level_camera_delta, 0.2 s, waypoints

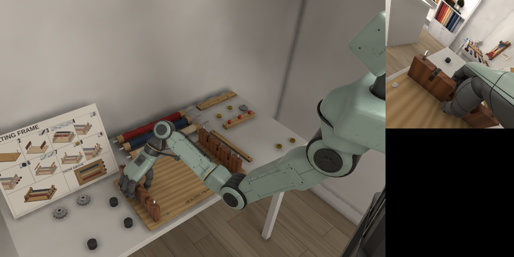R -166 999 834, -7 99 -8, -73 -11 -68, 37, tips 20 28 149, 27 84 150, 5 83 150, -17 84 145. Base. Camera 1871, 2 63 78, 100 -4 0

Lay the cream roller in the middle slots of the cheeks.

R500494500500500500499t500501500i500499500m500500500r500500500 B500500500
